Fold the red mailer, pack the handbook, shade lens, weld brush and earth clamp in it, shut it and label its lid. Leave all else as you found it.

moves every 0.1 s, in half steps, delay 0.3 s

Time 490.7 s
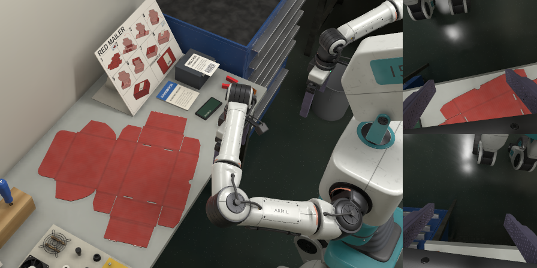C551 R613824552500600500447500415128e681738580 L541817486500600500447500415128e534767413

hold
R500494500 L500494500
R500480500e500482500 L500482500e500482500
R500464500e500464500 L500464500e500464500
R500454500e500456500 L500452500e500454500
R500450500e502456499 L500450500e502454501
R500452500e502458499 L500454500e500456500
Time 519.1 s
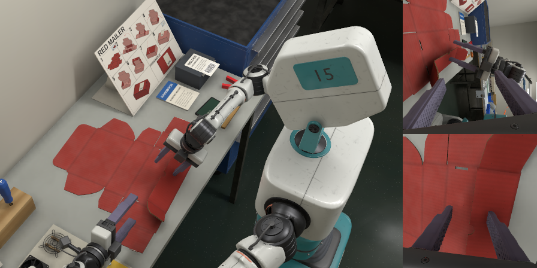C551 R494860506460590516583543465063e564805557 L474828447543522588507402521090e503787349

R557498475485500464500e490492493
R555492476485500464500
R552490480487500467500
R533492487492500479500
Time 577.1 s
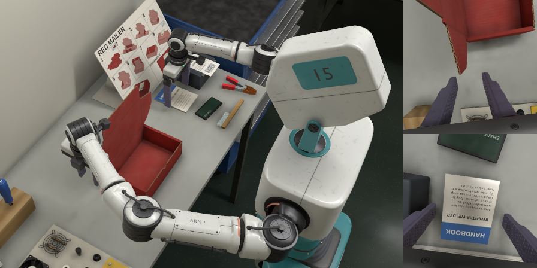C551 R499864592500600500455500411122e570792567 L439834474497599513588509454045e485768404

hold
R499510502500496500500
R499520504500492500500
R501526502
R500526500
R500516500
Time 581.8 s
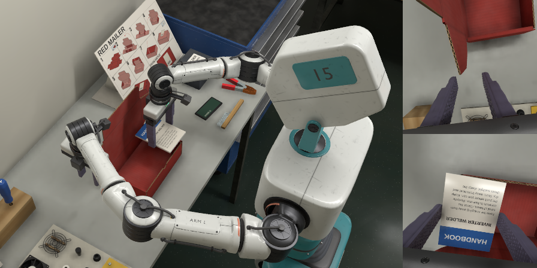C551 R487844525500600500453500411100e555789553 L439834474497599513588509454045e485768404

R490500483
hold
R501500502500500500505
R500500500500500500500
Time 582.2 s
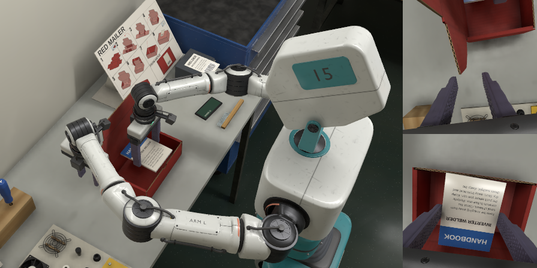C551 R478845508500600500453501412100e546788538 L439834474497599513588509454045e485768404

R500504500
R496528499500498500500e501504498
R494554498500496500500
R494568498
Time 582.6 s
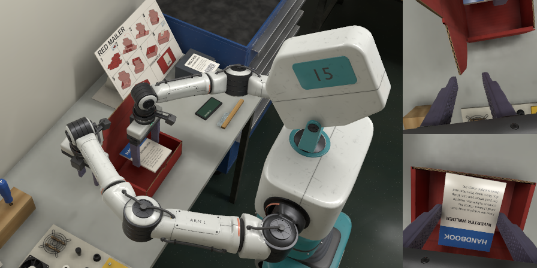C551 R477845508500600500453500412100e546788538 L439834474497599513588509454045e485768404

R496570501
R498558501
R496542501
R493534502
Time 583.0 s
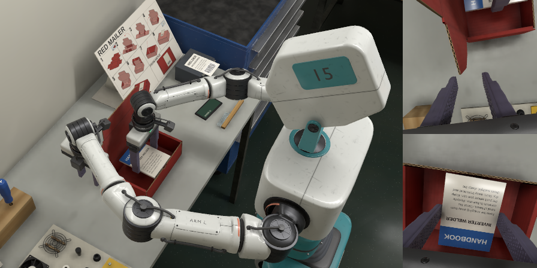C551 R476855508500600500455500411099e546791537 L439834474497599513588509454045e485768404

R493530504500500500511
R497518503
hold
hold
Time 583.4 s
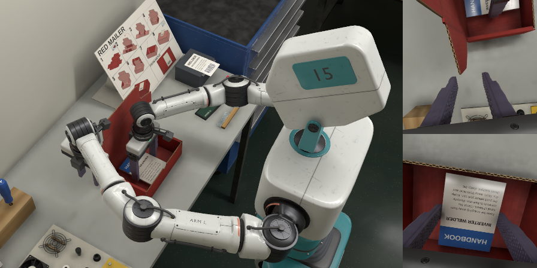C551 R475866508500600500455500411099e546796534 L439834474497599513588509454045e485768404

hold
hold
R498454499
R499408502500500500462
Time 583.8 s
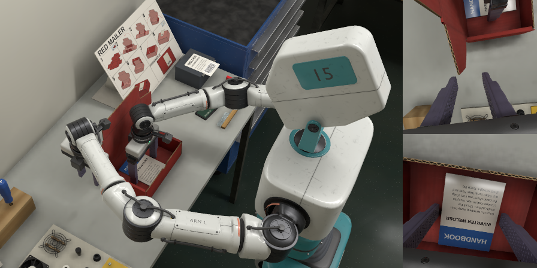C551 R475868509500600500455500411110e546797533 L439834474497599513588509454045e485768404

R507394510
R515408521500496500500e506456535
R522442531500484500500
R529478542501470498500
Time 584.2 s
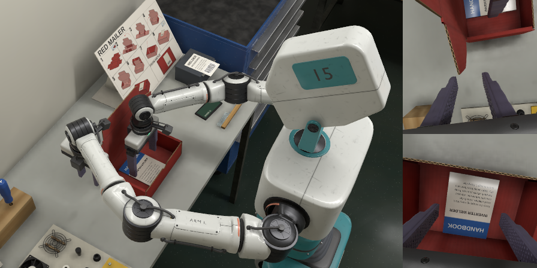C551 R475855509499600500455500411110e546793535 L439834474497599513588509454045e485768404

R539496553499462498500
R545500561499462498500
R548502564501462498500
R546502563500462500500
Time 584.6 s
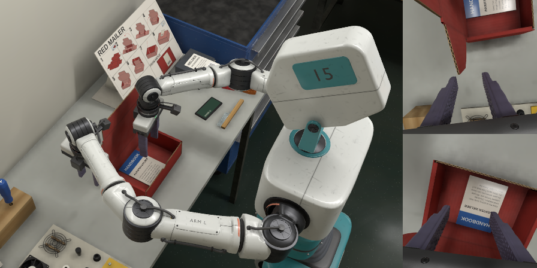C551 R480845517499600500470500405072e549787544 L439834474497599513588509454045e485768404

R546500563500462500500
R546500563501464498500e548494549
R546500563501464498500
R544500563501462498500
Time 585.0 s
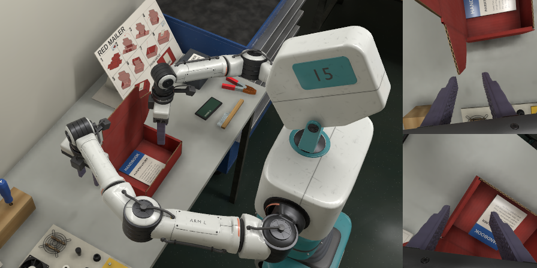C551 R491845531499600500498500400072e559789557 L439834474497599513588509454045e485768404

R546502563501462498500
R546504563500462500500
R549508562500462500500
R551510563501464498500
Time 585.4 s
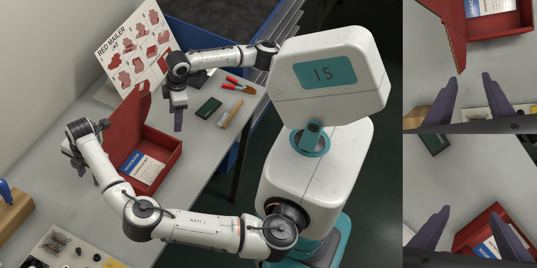C551 R501845544499600500527500404072e570788568 L439834474497599513588509454045e485768404

R549510562501464498500
R549510562500462500500
R549510560500462500500
R547510560501462498500
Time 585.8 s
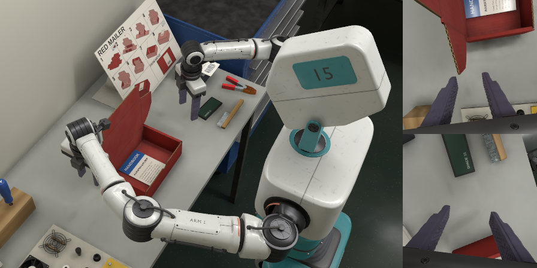C551 R512846558499600500553500415072e583789576 L439834474497599513588509454045e485768404

R541514553501466498500e544488515
R537522546500472500500e540494512
R533550543500484500500
R529574538
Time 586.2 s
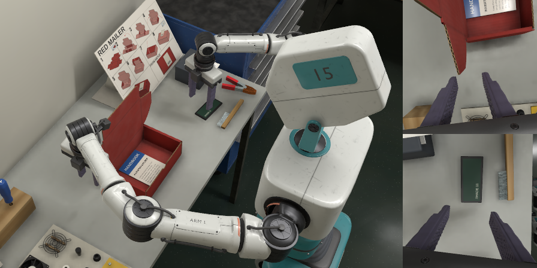C551 R522849571500600500575500434072e595788580 L439834474497599513588509454045e485768404

R518554524
R506518508
hold
hold
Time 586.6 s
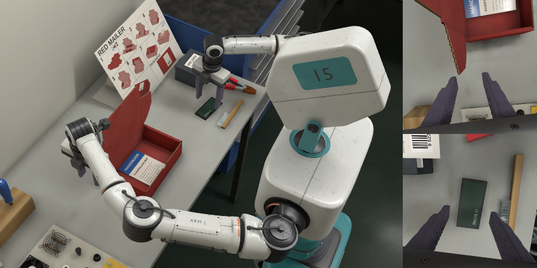C551 R529860580500600499581499442072e603790582 L439834474497599513588509454045e485768404

R502514501
R504530501
R502538501
R500534500
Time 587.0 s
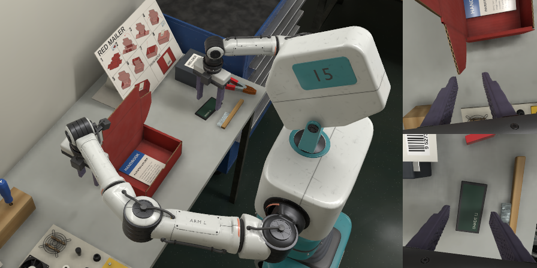C551 R529861580500600500581500441072e604790582 L439834474497599513588509454045e485768404

R500520500
hold
hold
R500500500500500500497
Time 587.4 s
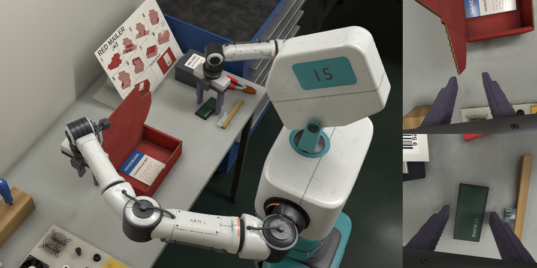C551 R530869580500600500581500441072e604793581 L439834474497599513588509454045e485768404

R500500500500500500497
hold
R500500500500500500497
hold
R500500500500500500497
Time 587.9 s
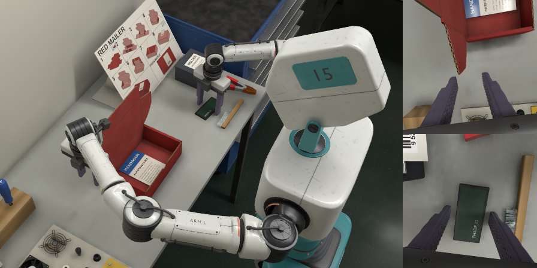C551 R529869580500600500581500441069e604793581 L439834474497599513588509454045e485768404

hold
R500500500500500500497
hold
R500500500500500500497
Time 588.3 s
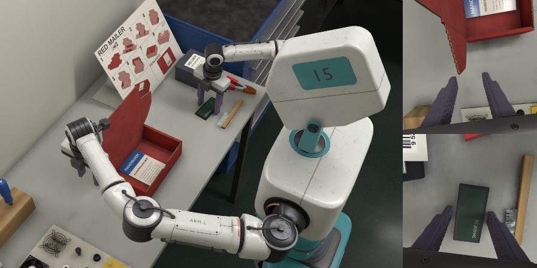C551 R529869580500600500581500441063e604793581 L439834474497599513588509454045e485768404

hold
R500500500500500500497
hold
R500500500500500500497
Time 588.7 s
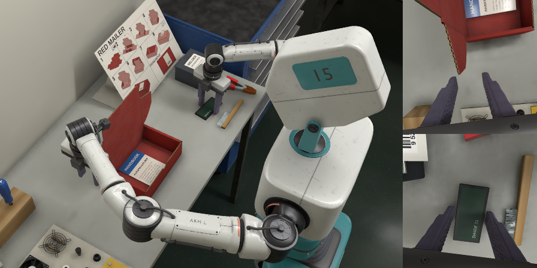C551 R529869580500600500581500441057e604793581 L439834474497599513588509454045e485768404

hold
R500500500500500500497
hold
R500500500500500500497
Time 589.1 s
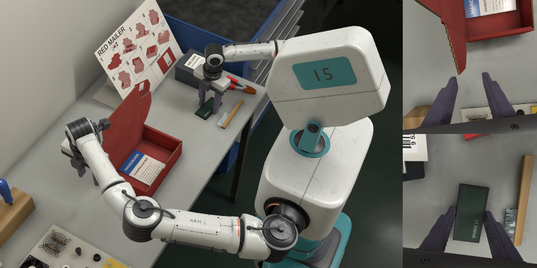C551 R529869580500600500581500441051e604793581 L439834474497599513588509454045e485768404

R500500500500500500497
R500500500500500500497
R500500500500500500497
R500500500500500500497
R500500500500500500497
R500494500500500500497
R500468500500500500497
R497438497500500500497
R493418490500498500497
R485412479500496500497
R470424460500494500497e463472498
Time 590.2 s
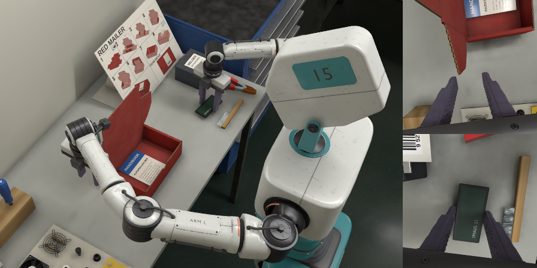C551 R529864580500600500581500441050e605792582 L439834474497599513588509454045e485768404

R455444445501494498497
R444468434501494498497
R436488425500496500497
R437498421500496500500
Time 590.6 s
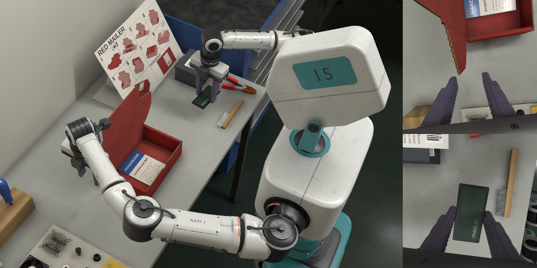C551 R525847574499600500583500444050e601787582 L439834474497599513588509454045e485768404

R441500416500494500497
R446500413499494502497
R449500412499496502497
R450500413499496502497e437496459
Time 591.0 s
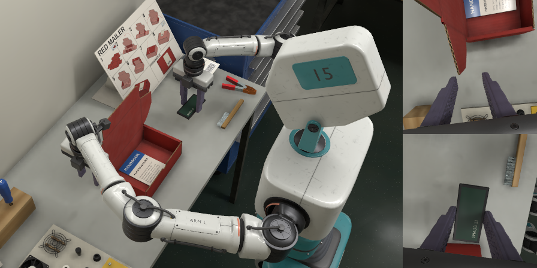C551 R511844558500600500585500447050e585787577 L439834474497599513588509454045e485768404

R451500411500494500497
R451500411500494500500
R451500411499494502500
R450500413499496502500
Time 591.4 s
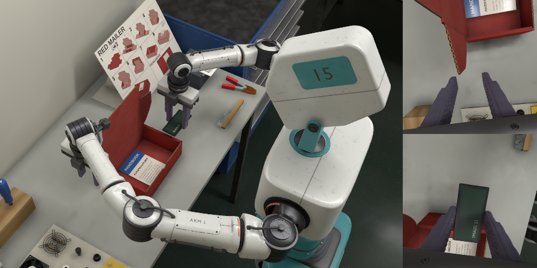C551 R500844538500600500587500450050e570787568 L439834474497599513588509454045e485768404

R450500413499496502500
R451502411
R456502416
R473502448
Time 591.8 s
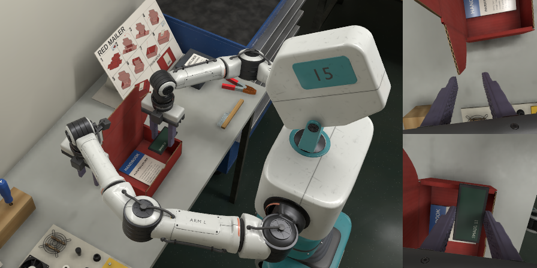C551 R489845519500600500589500454050e556787555 L439834474497599513588509454045e485768404

R492500483
R500500500
hold
R500506500
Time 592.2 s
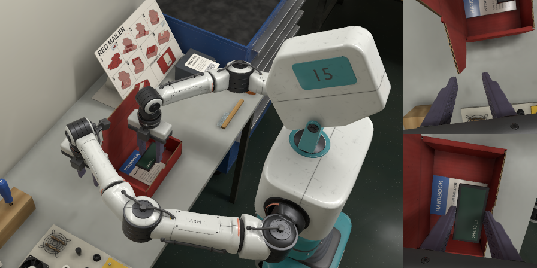C551 R481845505500600500589500454050e547786541 L439834474497599513588509454045e485768404

R500536500e502512501
R500568500e501526496
R500576500e507534498
R500568500
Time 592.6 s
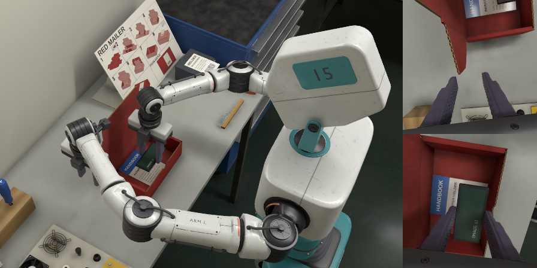C551 R481846505499600500589500454050e547787541 L439834474497599513588509454045e485768404

R500556500
R500542500500500500511
R500524500
hold
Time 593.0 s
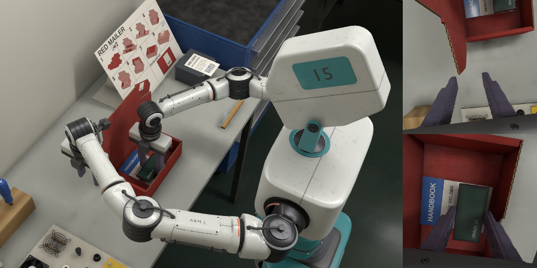C551 R482862505500600500589500454050e548793540 L439834474497599513588509454045e485768404

hold
hold
hold
R500454500
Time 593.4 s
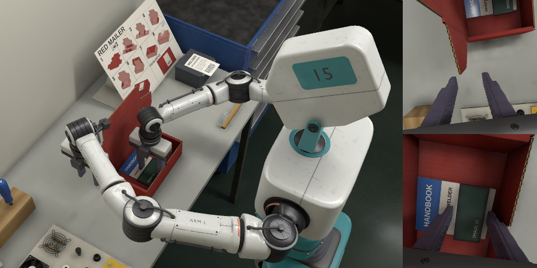C551 R481866505500600500589500454061e548796539 L439834474497599513588509454045e485768404

R501412502500500500476
R511400512
R526416526
R548452551e533478564
R566488567
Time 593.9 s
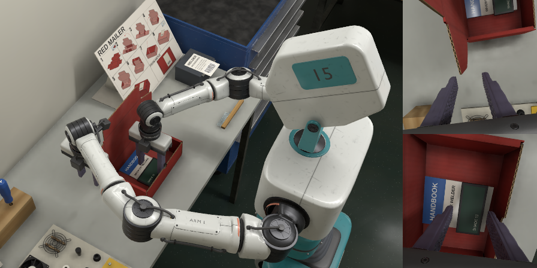C551 R481857505499600500589500454061e548792541 L439834474497599513588509454045e485768404

R574504576
R575506578
R575506578499502498500
R576508576
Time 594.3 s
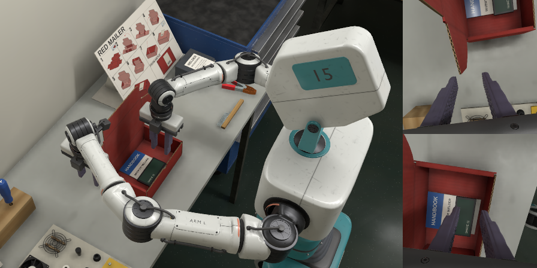C551 R491845515499600500589501454037e555787554 L439834474497599513588509454045e485768404

R576508576
R574506576e584496549
R573506578501502498500e587490544
R574506576
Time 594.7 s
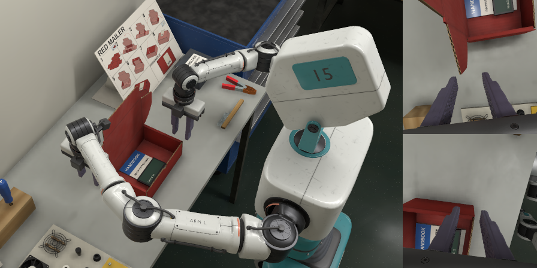C551 R507846532499600499589501454037e572790569 L439834474497599513588509454045e485768404

R574506576
R574504576
R574504576501502498500
R573506578
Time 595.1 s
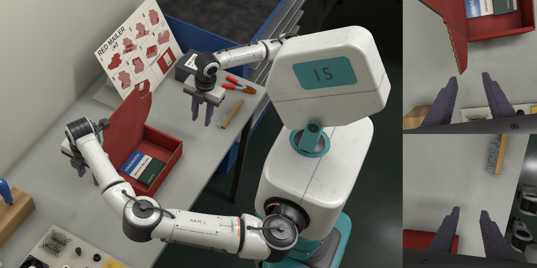C551 R524848548499600499588500453037e592789579 L439834474497599513588509454045e485768404

R574510576
R571518573
R557546560
R541568545
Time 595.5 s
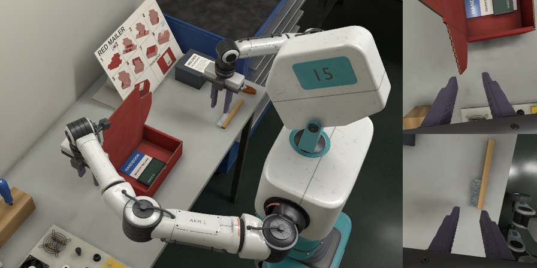C551 R540849565500600500588500452037e613786583 L439834474497599513588509454045e485768404

R524550524
R508516509
hold
hold
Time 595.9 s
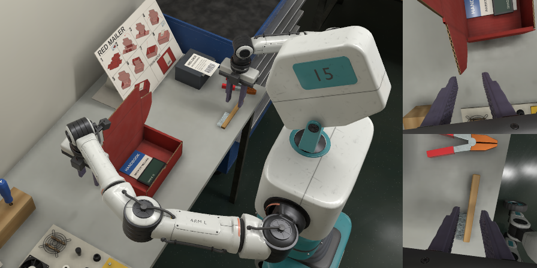C551 R553858578500600499588500452037e628785583 L439834474497599513588509454045e485768404

R499516498
R501532498500498500500
R502538501
R499532502
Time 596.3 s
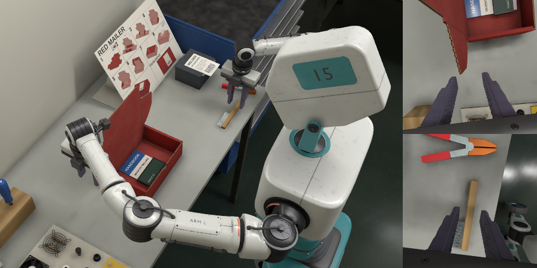C551 R554860579500600500588500452037e628785583 L439834474497599513588509454045e485768404

R500520500
hold
hold
R500500500500498500494
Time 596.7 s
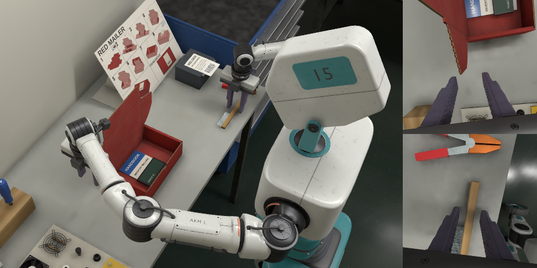C551 R554867579500600500588500453037e628787582 L439834474497599513588509454045e485768404

hold
hold
hold
R500500500500502500494
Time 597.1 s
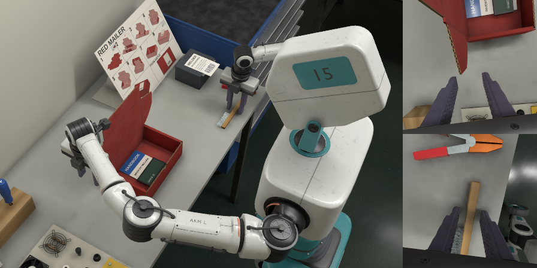C551 R554868579500600500589500454037e628787582 L439834474497599513588509454045e485768404

hold
R500500500500500500494
hold
R500500500500500500494
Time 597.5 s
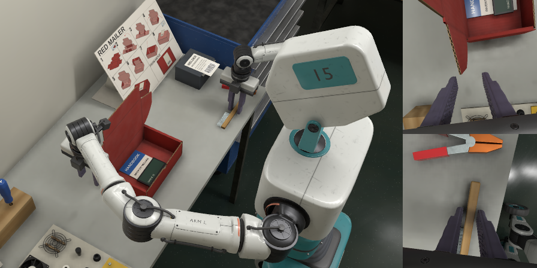C551 R554868579500600500588500453025e628787582 L439834474497599513588509454045e485768404

hold
R500500500500500500495
hold
R500500500500500500495
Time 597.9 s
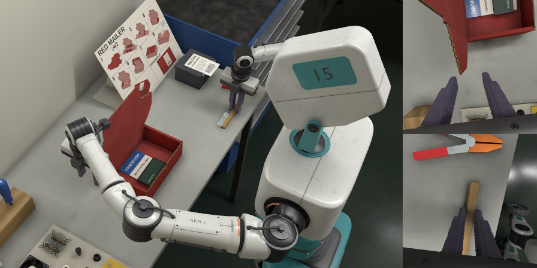C551 R554868579500600500588500453015e628787582 L439834474497599513588509454045e485768404

R500500500500500500504
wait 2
R499464498
R495428494501500502500
R487406488503500505500e503472503
R475404478504500507500
R451426461504498509500
R429458444504498509500
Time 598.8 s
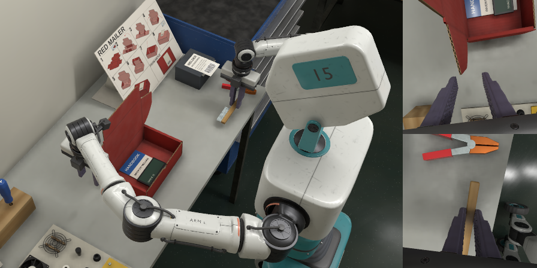C551 R553858578499600501588501453015e629785583 L439834474497599513588509454045e485768404

R415482434505500510500
R412494431505500510500
R412498431505500510500
R412500431505500512500
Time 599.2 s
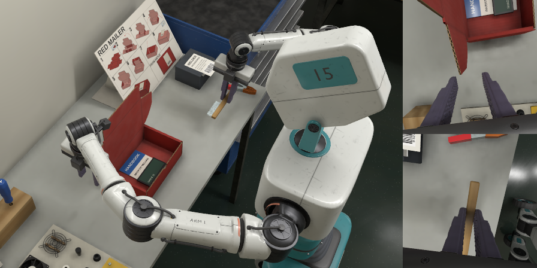C551 R541844569492600504588509454015e622783584 L439834474497599513588509454045e485768404

R411500428505498512500e410510480
R411500428503498511500e410506474
R412498431503500511500
R412498431505500512500
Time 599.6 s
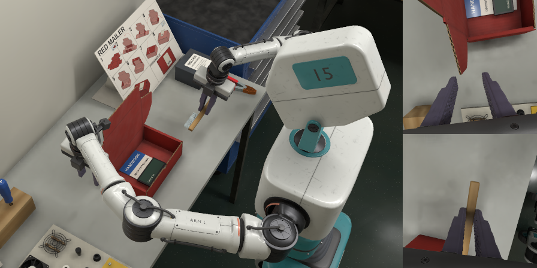C551 R522844553484598508587518455015e601788582 L439834474497599513588509454045e485768404

R412500429505498510500
R412500429505498510500
R412498431505500512500
R416498430504500514500
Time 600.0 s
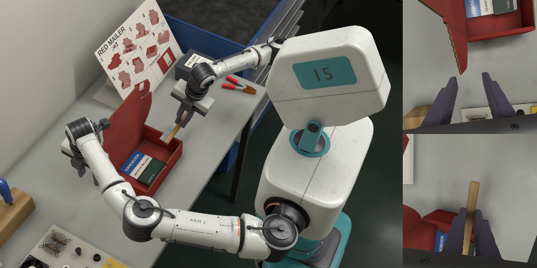C551 R502844538477597512586525456015e581789574 L439834474497599513588509454045e485768404

R425500420
R439502418e439494432
R466502446
hold
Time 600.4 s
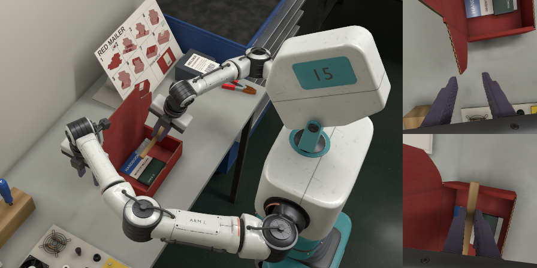C551 R483844522470594515584533457015e563790561 L439834474497599513588509454045e485768404

R499500502
hold
R499504502
R493524504
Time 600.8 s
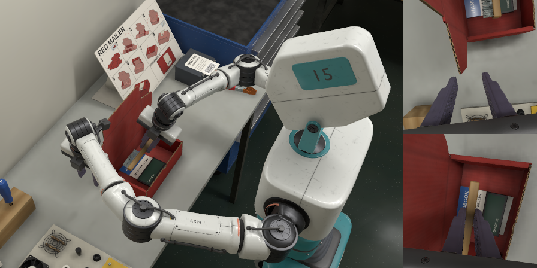C551 R477844513469594515584534457015e554789551 L439834474497599513588509454045e485768404

R485548508
R481562509
R480562511
R483548508
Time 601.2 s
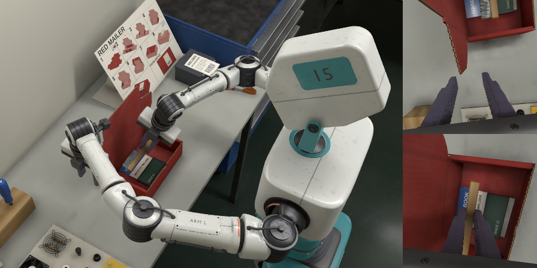C551 R476848514470594515584534457015e554790551 L439834474497599513588509454045e485768404

R488536507
R490530505
R491528504502500501510
R495516503502500501508
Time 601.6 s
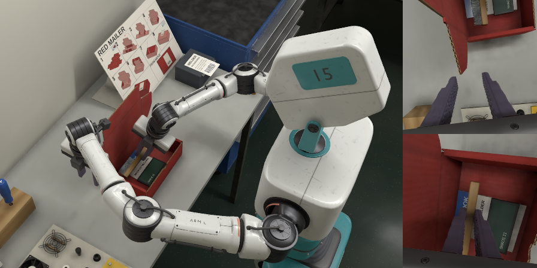C551 R472859516470594515584534457015e554796549 L439834474497599513588509454045e485768404

hold
hold
hold
hold
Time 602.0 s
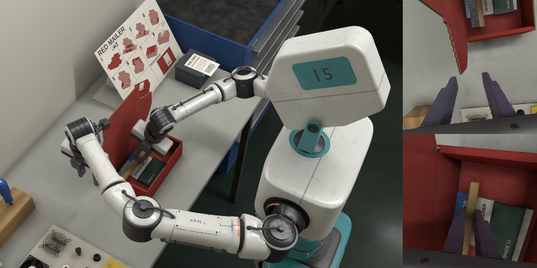C551 R470864516470594516584534458015e554798547 L439834474497599513588509454045e485768404

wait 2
R514458494
R529416488500500500529
R540408497e513458535
R550426515498504499500e521464542
